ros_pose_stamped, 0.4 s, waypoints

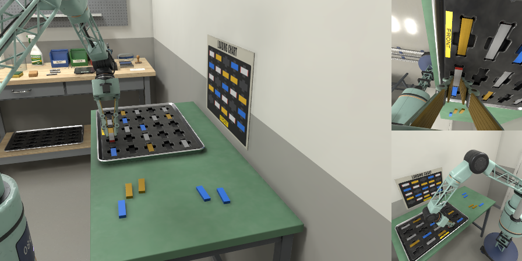R 398 623 57, 0 -57 -82, 100 0 0, 21. Base. Camera 380 -812 651, 26 88 -39, 96 -28 0
pose: {position: {x: 0.3982, y: 0.6227, z: 0.0571}, orientation: {x: 0.675, y: 0.674, z: -0.212, w: 0.214}}
gripper: {position: 0.0206}
base: {forward: 0.0000, left: 0.0000, turn_left: 0.000}

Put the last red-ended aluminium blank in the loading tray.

pose: {position: {x: 0.3984, y: 0.6223, z: 0.0358}, orientation: {x: 0.675, y: 0.674, z: -0.212, w: 0.214}}
gripper: {position: 0.0101}
base: {forward: -0.0001, left: 0.0000, turn_left: 0.000}
